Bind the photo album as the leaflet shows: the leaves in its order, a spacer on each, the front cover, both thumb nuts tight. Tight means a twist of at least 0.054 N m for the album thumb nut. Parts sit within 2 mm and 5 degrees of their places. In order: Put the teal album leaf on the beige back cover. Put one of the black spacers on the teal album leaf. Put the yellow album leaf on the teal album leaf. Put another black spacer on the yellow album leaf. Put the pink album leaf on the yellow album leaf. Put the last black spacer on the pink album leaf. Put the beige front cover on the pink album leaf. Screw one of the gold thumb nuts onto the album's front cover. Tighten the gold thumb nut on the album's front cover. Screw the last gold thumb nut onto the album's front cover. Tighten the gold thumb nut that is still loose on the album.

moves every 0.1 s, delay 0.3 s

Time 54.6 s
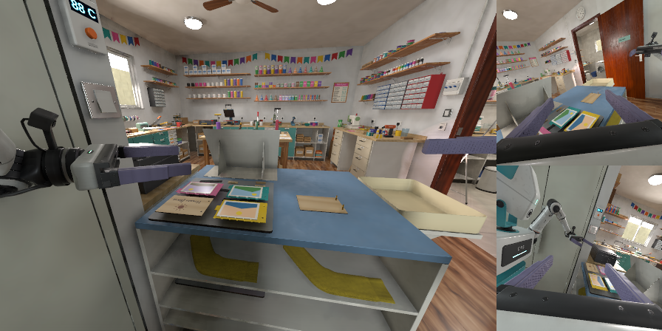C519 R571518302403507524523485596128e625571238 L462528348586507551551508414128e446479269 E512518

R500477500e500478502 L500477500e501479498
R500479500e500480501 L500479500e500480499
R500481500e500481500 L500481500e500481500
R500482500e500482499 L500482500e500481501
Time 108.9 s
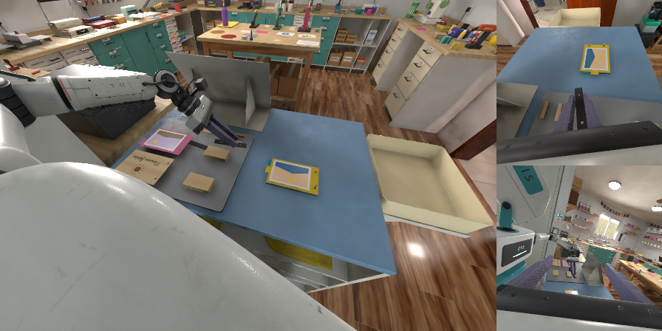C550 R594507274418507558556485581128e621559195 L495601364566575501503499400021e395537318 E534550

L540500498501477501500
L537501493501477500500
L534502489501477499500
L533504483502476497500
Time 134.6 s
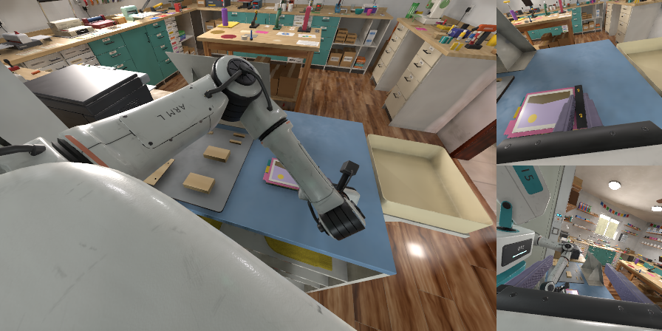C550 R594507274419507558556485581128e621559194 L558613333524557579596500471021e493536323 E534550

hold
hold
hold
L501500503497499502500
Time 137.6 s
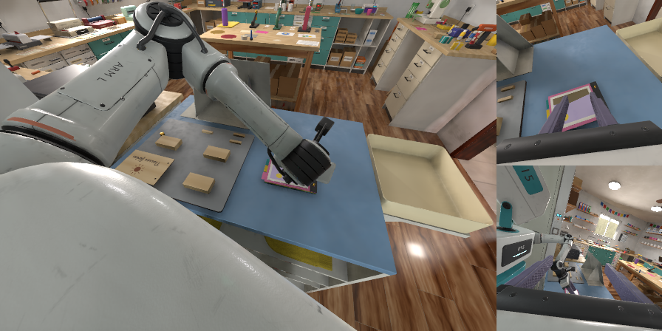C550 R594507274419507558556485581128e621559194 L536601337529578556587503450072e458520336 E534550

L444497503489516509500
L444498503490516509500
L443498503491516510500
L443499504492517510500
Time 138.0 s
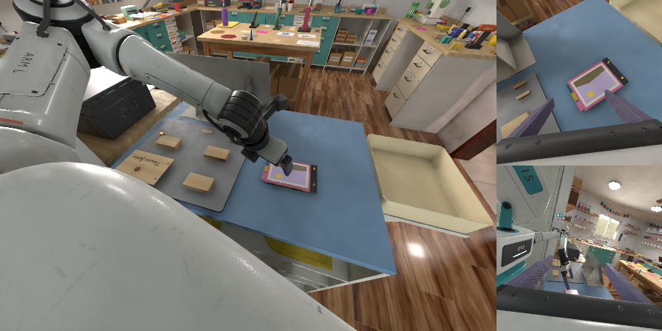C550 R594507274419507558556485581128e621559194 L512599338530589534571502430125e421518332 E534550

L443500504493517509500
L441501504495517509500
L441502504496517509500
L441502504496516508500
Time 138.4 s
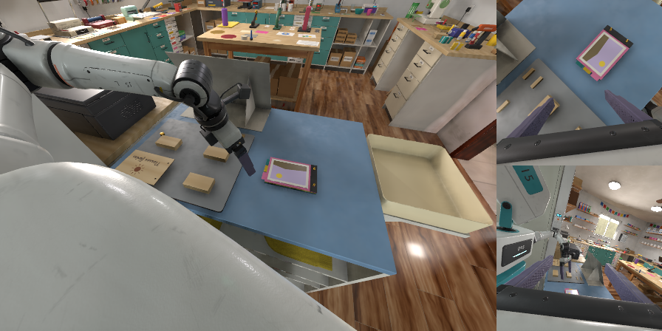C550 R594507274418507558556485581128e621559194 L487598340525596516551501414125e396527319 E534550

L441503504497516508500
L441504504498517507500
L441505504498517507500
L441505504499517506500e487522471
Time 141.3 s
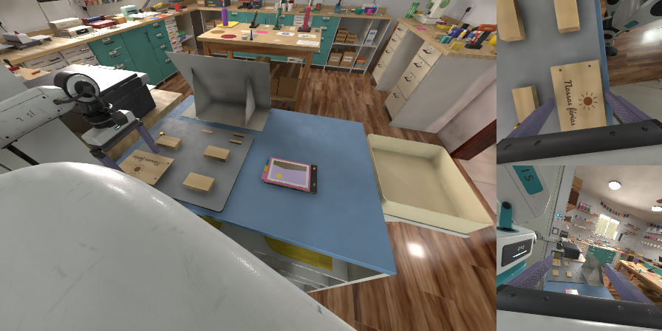C550 R594507274419507558556485581128e621559194 L409612344509600497469500405125e372549278 E534550

hold
hold
hold
hold
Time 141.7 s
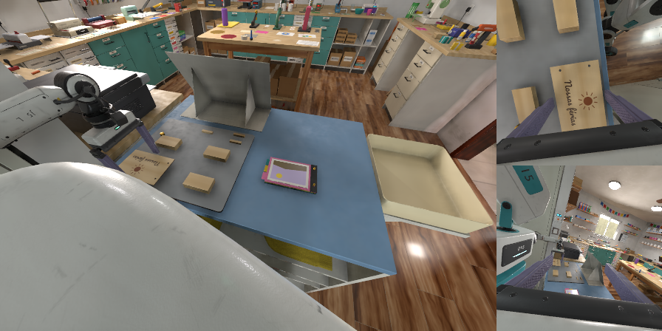C550 R594507274419507558556485581128e621559194 L409612344509600497469500405122e372549278 E534550

L500499500500499500492
hold
hold
hold
L501494500
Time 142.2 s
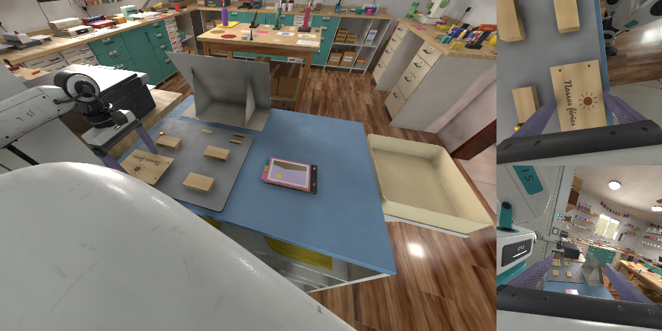C550 R594507274419507558556485581128e621559194 L409612344509600497469500405115e372549278 E534550

L504487500e501502503
L515486499e502500508
L529487499e503497514
L541490499e506493523
L549492499e507490527
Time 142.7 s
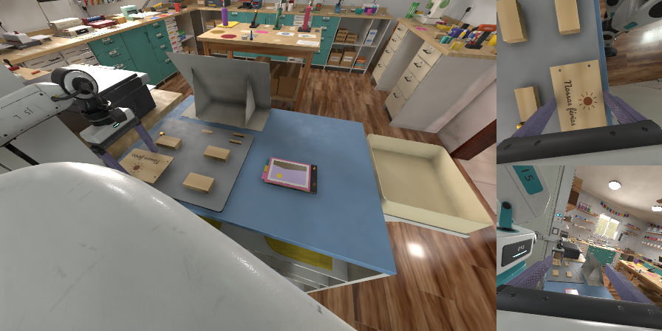C550 R594507274419507558556485581128e621559194 L410609344509600497469500405115e372549279 E534550

L553494499e510486532
L553495498e513485534
L553495498500499499500e516484535
L553495499
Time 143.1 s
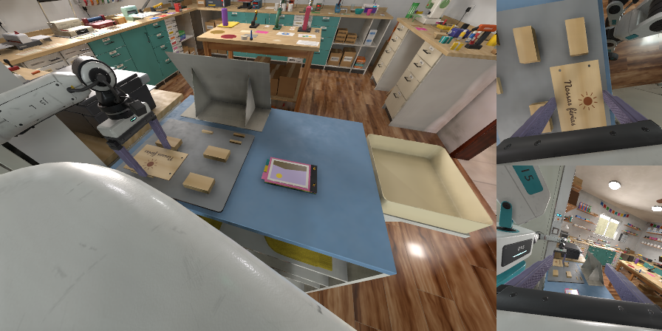C550 R594507274418507558556485581128e621559194 L427604344508600498469500405115e374547288 E534550

L553497498
L554498498
L554499499
L553500499500499499500e536479534
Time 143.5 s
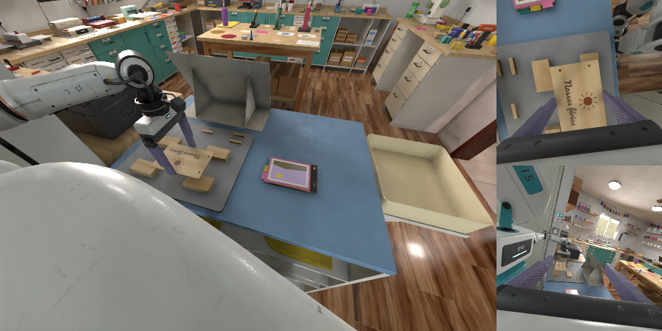C550 R594507274419507558556485581128e621559195 L450602343508600497470500404115e382539304 E534550

L553501499
L553501500
L553503499
L553503499
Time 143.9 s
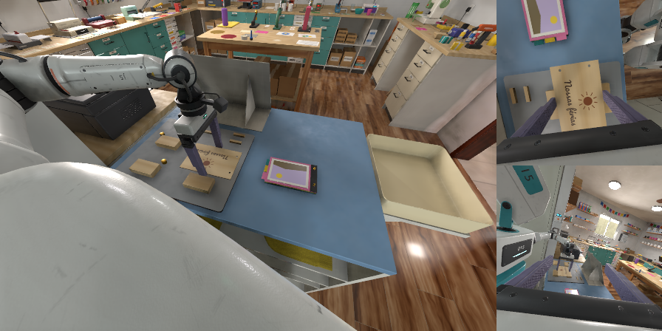C550 R594507274419507558556485581128e621559194 L476602341508600497471500404115e402528324 E534550

L554504499500499498500
L554506500
L553507500e550495511
L552507500e552498508
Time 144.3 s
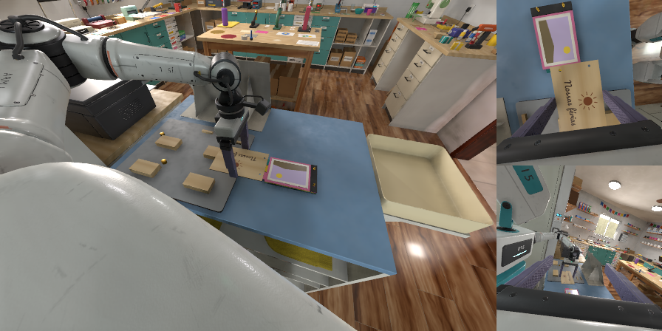C550 R594507274419507558556485581128e621559194 L500603341508600497472499404115e423524334 E534550

L548506500e547501504
L542506499501499499500e539503501
L530505500
L520503501
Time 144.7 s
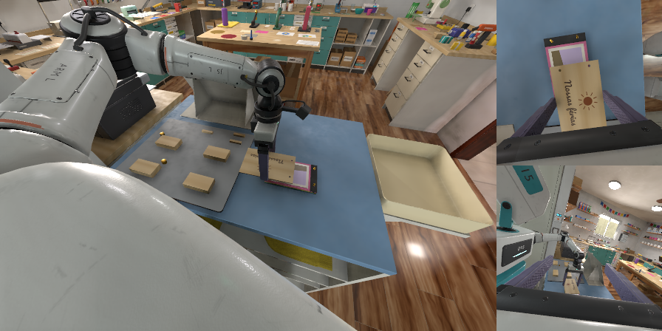C550 R594507274419507558556485581128e621559194 L520606340508600497472499404115e441524337 E534550

L510501501
hold
hold
hold
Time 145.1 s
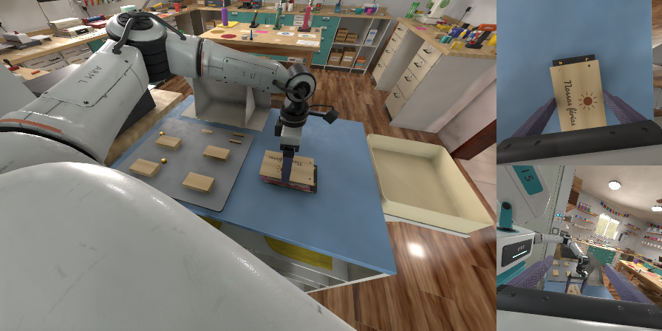C550 R594506274419507558556485581128e621558195 L535608339509600497473500404115e455525337 E534550

L503502499
L507505498
L508506498500501500500
L507506498
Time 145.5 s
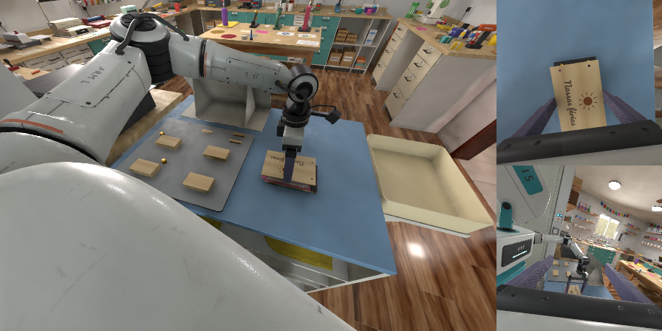C550 R594506274419507558556485581128e621559195 L535608339509600498473500404115e455525337 E534550

L505506499
L502507500
L500505501
hold
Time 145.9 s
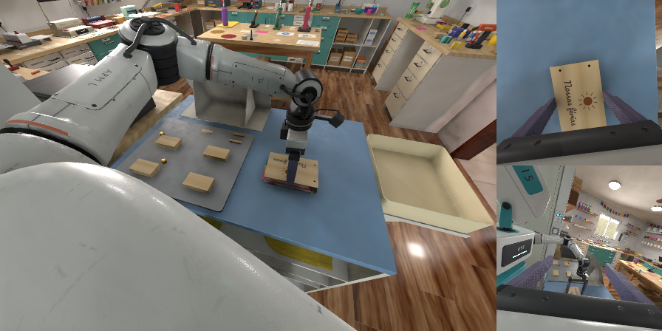C550 R594507274418507558556485581128e621559195 L538611338509600497472500404115e458526337 E534550

L499500500
L498500499
L500500499
L502501500
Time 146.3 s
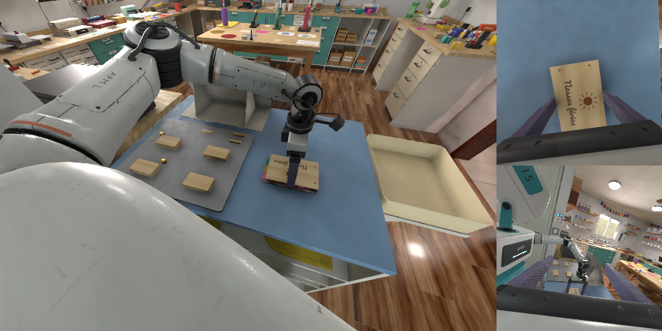C550 R594506274419507558556485581128e621559195 L538613338509600497472500404115e459527337 E534550

L501503500
L500505501
L499505501
L499503500
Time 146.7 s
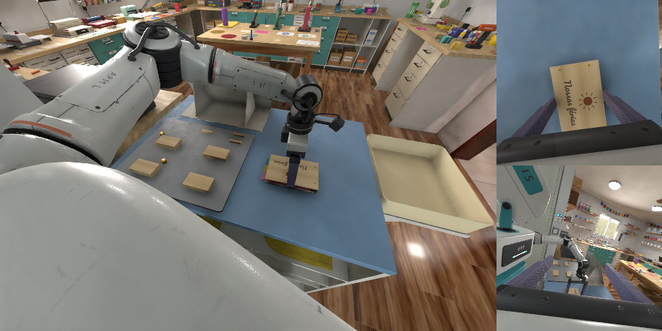C550 R594506274419507558556485581128e621559195 L538613338509600497472500404115e459527337 E534550

L500502499
hold
L501501500
hold
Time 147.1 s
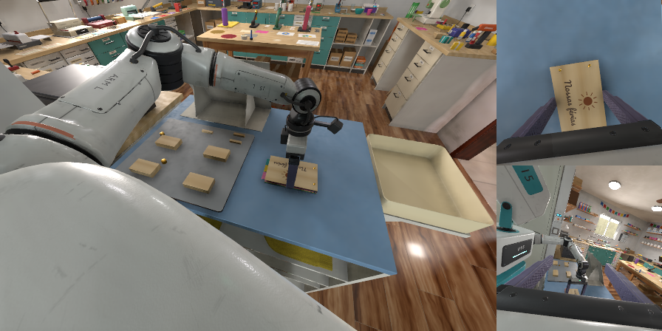C550 R594506274419507558556485581128e621559195 L538615338509600497472500404115e459528337 E534550

L500500500
hold
hold
L500500500500500500514
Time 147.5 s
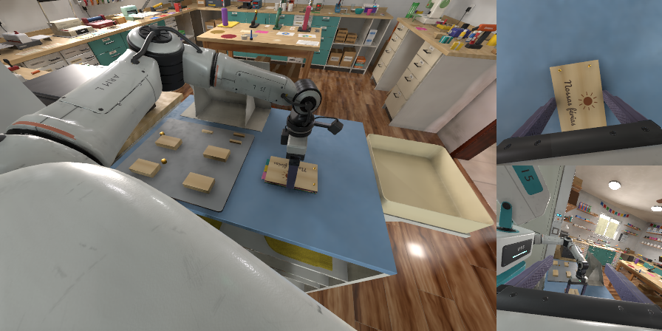C550 R594506274418507558556485581128e621559195 L538615338509600497472500404115e460528337 E534550

L500500500500500500511
hold
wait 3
L500496500
L500489500
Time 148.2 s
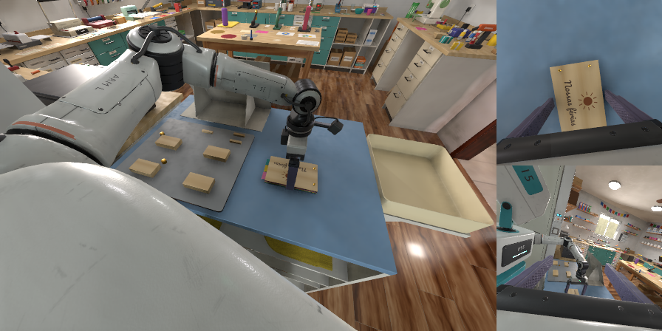C550 R594506274419507558556485581128e621559195 L538615338509600497472500404126e460528337 E534550

L495481501500498500500
L487475501500495501500
L473477502499490501460
L457484503499484501460
L447490504500480501460e451491498
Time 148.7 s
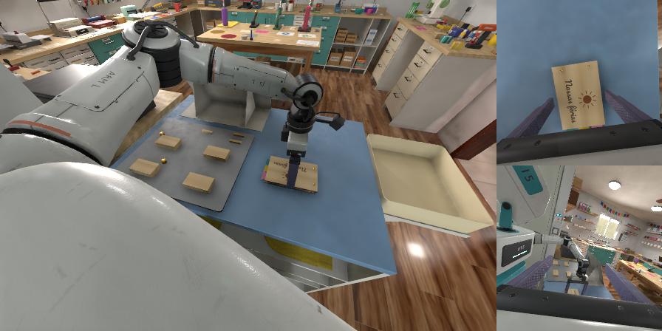C550 R594507274418507558556485581128e621559195 L537611338509600498473500404126e458526337 E534550

L444492504500479502460e449492494
L444494504500479502460e450497491
L443495504499479502460e449500487
L443496505499479502460
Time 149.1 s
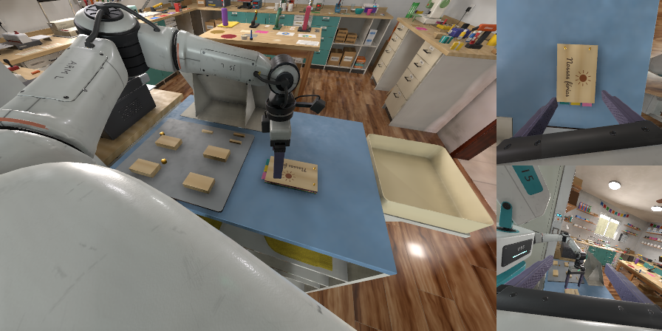C550 R594507274418507558556485581128e621559194 L518603340509600500499500400088e435521336 E534550

L443497504499479502460
L443499504499479503500
L443500505499479503500
L443501505499478502500
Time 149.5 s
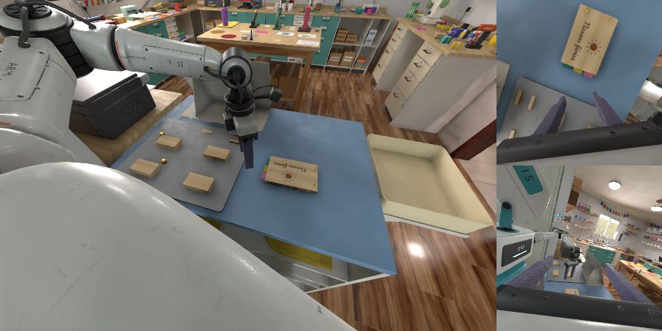C550 R594507274418507558556485581128e621559194 L493600342507600502531500405046e412523329 E534550

L443502504499478502500
L443504505499479502500
L443505505499479502500
L443506505499479502500
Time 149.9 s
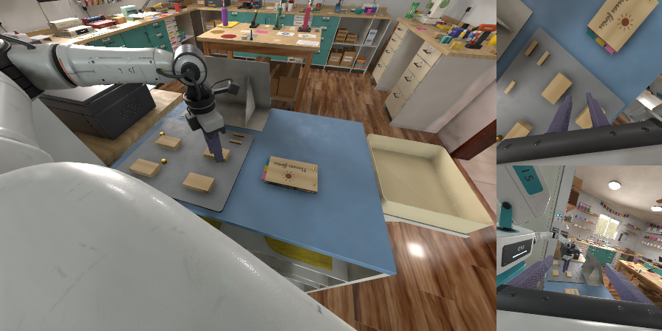C550 R594507274418507558556485581128e621559194 L471600344505600502556499417036e397529320 E534550

L443507505499479502500
L445508504498480502500e483520468
L449508504498481502500e489519474
L459506504499485502500
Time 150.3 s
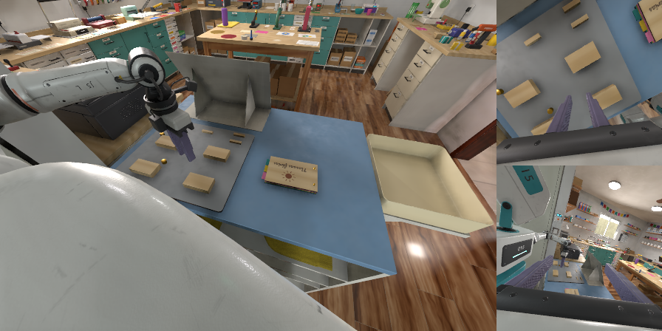C550 R594507274418507558556485581128e621559195 L447602346503600502580499440036e382539304 E534550

L472504503500489502500
L483503502500494501500
hold
hold
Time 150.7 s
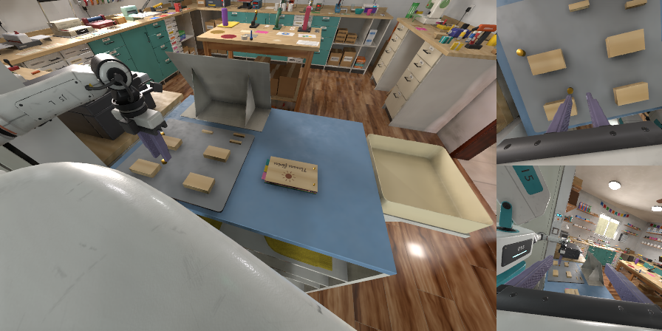C550 R594507274418507558556485581128e621559194 L426605348501600500593499464036e376547292 E534550

L500500500500500501500
hold
hold
L502505505
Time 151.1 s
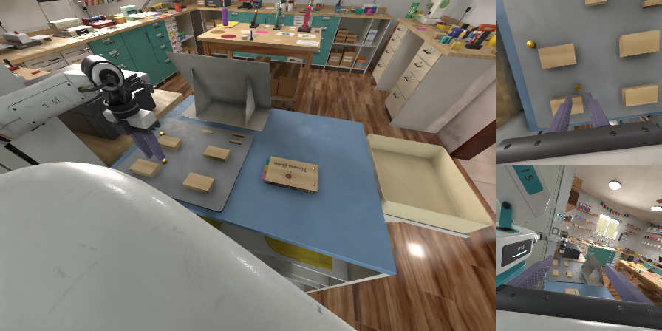C550 R594507274419507558556485581128e621559194 L421606348501600500595499469036e375548290 E534550

L503511509
L503516510
L502517509
L501516505
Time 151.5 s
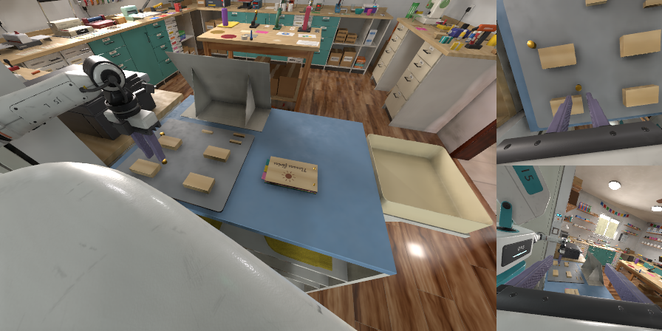C550 R594507274419507558556485581128e621559195 L422607349500600500595500469036e376547291 E534550

L501514501
L500508500
hold
L500500500
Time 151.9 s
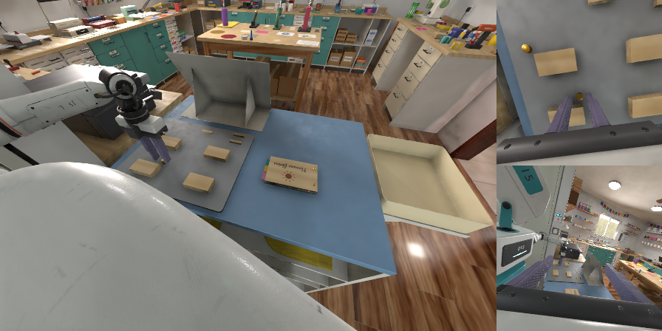C550 R594507274419507558556485581128e621559194 L423615353500600499595500469036e377545294 E534550

hold
L500500500500500500474
hold
hold
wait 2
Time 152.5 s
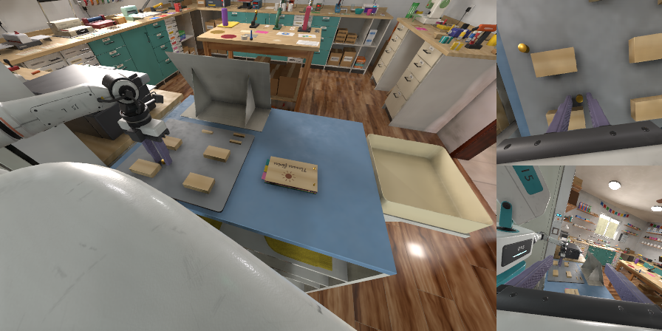C550 R594507274419507558556485581128e621559194 L423616353500600500595500469036e377545293 E534550

hold
hold
L500500500500500500492
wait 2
L500492500
L502484500e501504501
L508479499500498500500
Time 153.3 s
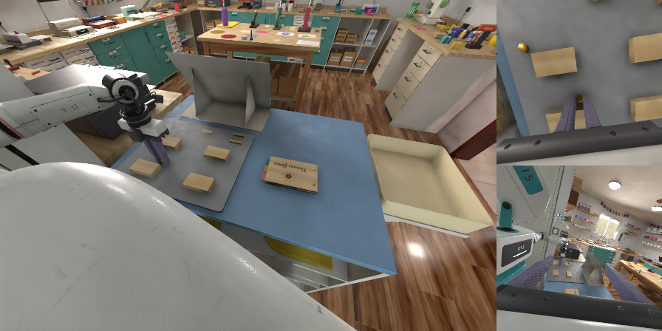C550 R594507274418507558556485581128e621559194 L423616353500600500595500469017e377545293 E534550

L516479497500495500500
L532484493500490500500
L546490490500486500500
L553493489500484500500
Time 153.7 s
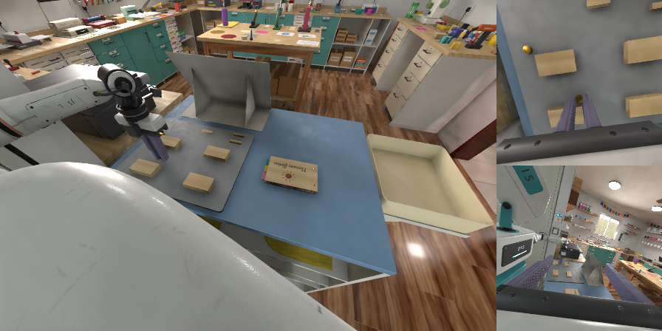C550 R594507274419507558556485581128e621559195 L425609352500600500596500471017e377545295 E534550

L554494488499484500500
L554494489500484499500
L554494489500483499500
L555495488500483499500e534476533
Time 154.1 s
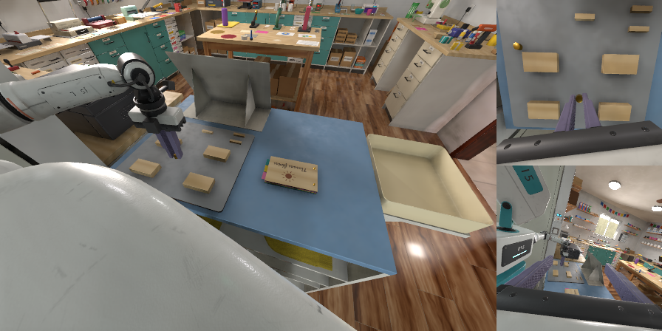C550 R594507274419507558556485581128e621559195 L442605348499600500599501489017e382540304 E534550

L555497489500484499500e540474532
L554497490500484499500e543476529
L554498489500483499500e546481526
L554499488500483499500e549484523
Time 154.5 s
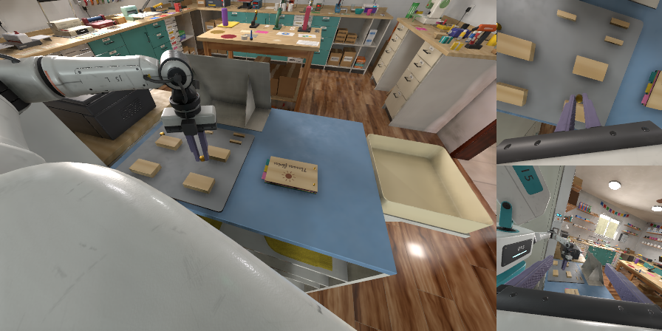C550 R594507274419507558556485581128e621559194 L469602342499600500599501517017e400527322 E534550

L554500489500483499500e551486519
L555500489500484499500
L554502489500484499500
L554503489500483499500
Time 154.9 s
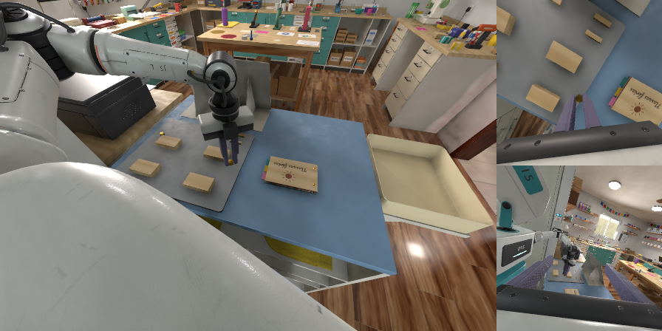C550 R594507274419507558556485581128e621559194 L492602337499600500591501541017e422519332 E534550

L554503489500483499500
L554504489501484499500
L554505489501484499500e553498495
L554506489500484499500
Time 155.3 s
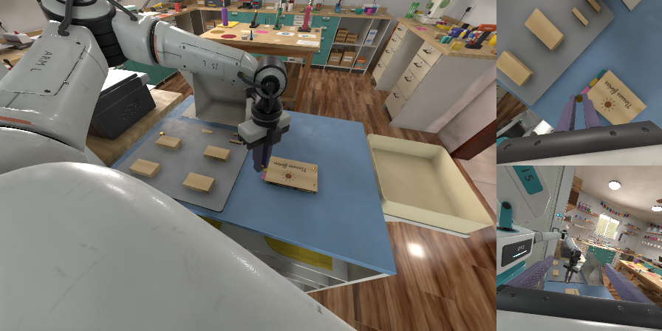C550 R594507274419507558556485581128e621559194 L516603332499600499578501562017e447517336 E534550

L553506490500484499500
L549507491501485499500
L544506492501487499500
L533504494500490499500
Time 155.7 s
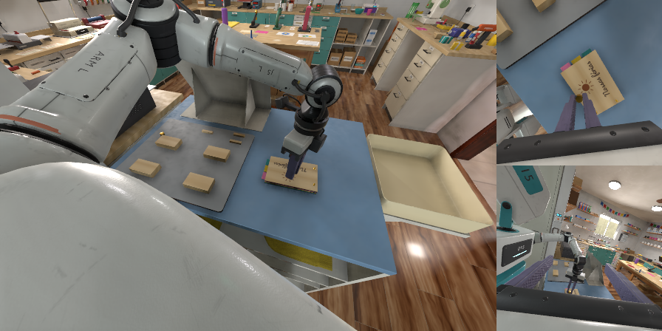C550 R594507274419507558556485581128e621559195 L540605326499600499561501580017e471518332 E534550

L521502497500494499500
L509501499501497499500
hold
hold
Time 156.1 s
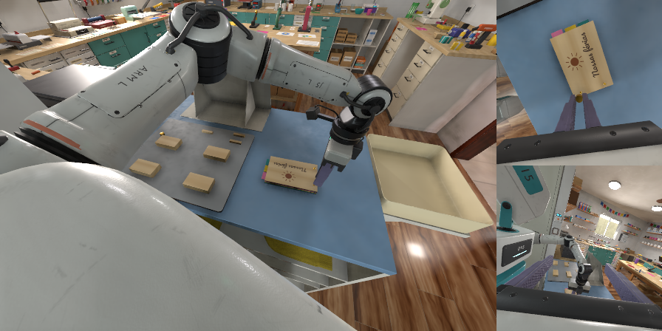C550 R594507274419507558556485581128e620559195 L557607323499600499545501589017e485522327 E534550

hold
L496503502
L492505504
L490506506
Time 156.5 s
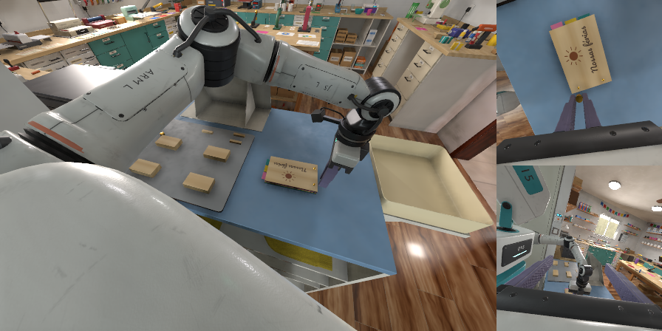C550 R594507274419507558556485581128e621559195 L558607322500600500544500590017e485521326 E534550

L491505505
L494505503
L498505501
L500505500
